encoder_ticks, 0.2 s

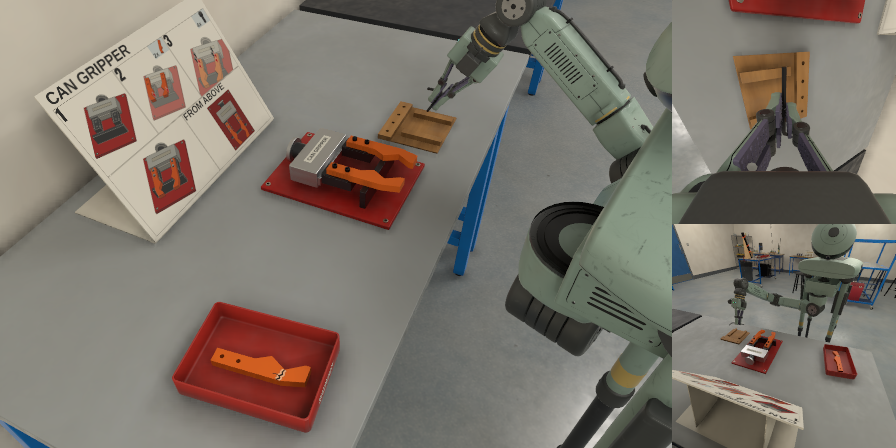R joints 96 82 -58 95 95 -94 -101, 633 -388 92, 47 14 -87, 86 14 49, 4. Torso joints 588. Base. Camera 185 507 712, 45 -55 -71, -79 -62 -2
3146,2984,1388,3133,3125,973,893,4,588,0,0,2048

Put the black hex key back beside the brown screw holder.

3177,2937,1349,3171,3078,1015,842,0,589,0,0,2048
